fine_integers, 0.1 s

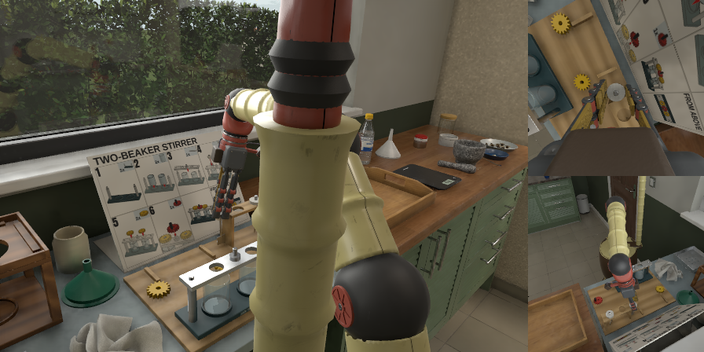R 728 121 131, -2 21 -98, 100 10 0, 36. Base. Camera -194 260 601, 89 -25 -38, -25 -97 4
72844,12090,13064,-20001,-22083,-2165,3630,0,0,0

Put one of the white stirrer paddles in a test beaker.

72699,12446,13769,-19998,-22085,-2184,2645,22,6,0
